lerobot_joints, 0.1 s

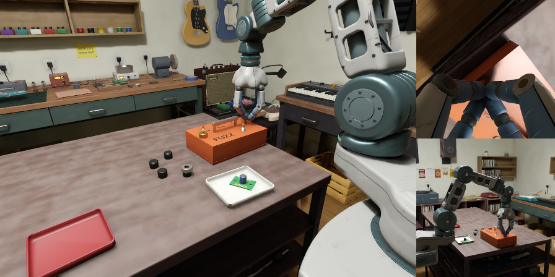R joints 29 -24 17 101 0 62 -101, 584 -117 971, 0 0 -100, -9 100 0, 5, tips 0 -12 156, 12 0 156, 0 12 156, -13 0 156. Torso joints 584. Base. Camera 29 404 1222, 77 -50 -41, -55 -83 -3
{"j1.pos": 29.0, "j2.pos": -23.5, "j3.pos": 17.4, "j4.pos": 101.0, "j5.pos": 0.2, "j6.pos": 61.6, "j7.pos": -101.1, "grip.pos": 3, "thumb_x.pos": 0.0, "thumb_y.pos": -11.9, "thumb_z.pos": 155.8, "index_x.pos": 12.2, "index_y.pos": 0.0, "index_z.pos": 155.7, "middle_x.pos": 0.0, "middle_y.pos": 12.2, "middle_z.pos": 155.7, "ring_x.pos": -12.8, "ring_y.pos": 0.0, "ring_z.pos": 155.8, "t1.pos": 583.8, "forward.pos": 0.0, "left.pos": 0.0, "turn_left.pos": 0.0}

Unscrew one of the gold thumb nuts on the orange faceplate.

{"j1.pos": 32.8, "j2.pos": -28.9, "j3.pos": 18.6, "j4.pos": 100.1, "j5.pos": 0.2, "j6.pos": 61.3, "j7.pos": -131.1, "grip.pos": 2, "thumb_x.pos": 0.0, "thumb_y.pos": -11.8, "thumb_z.pos": 155.9, "index_x.pos": 11.0, "index_y.pos": 0.0, "index_z.pos": 154.7, "middle_x.pos": 0.0, "middle_y.pos": 11.1, "middle_z.pos": 154.7, "ring_x.pos": -12.0, "ring_y.pos": 0.0, "ring_z.pos": 155.1, "t1.pos": 583.5, "forward.pos": 0.0, "left.pos": 0.0, "turn_left.pos": 0.0}
